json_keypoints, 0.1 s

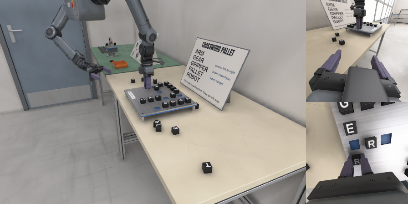R 116 -545 898, 0 1 -100, -25 -97 0, 24. L 1 -183 894, 34 -92 -18, -93 -31 -18, 94. Base. Camera -478 -1437 1324, 52 73 -45, 81 -58 -2
{"right": {"points": [116.7, -545.8, 1018.4, 121.6, -523.9, 898.5, 110.8, -566.3, 898.3]}, "left": {"points": [-40.2, -72.2, 914.8, -52.4, -200.8, 883.7, 54.0, -165.2, 903.9]}, "base": [0.0, 0.0, 0.000]}

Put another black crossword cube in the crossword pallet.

{"right": {"points": [115.9, -545.2, 1016.8, 123.4, -516.6, 896.8, 109.0, -573.6, 896.8]}, "base": [0.0, -0.1, 0.000]}
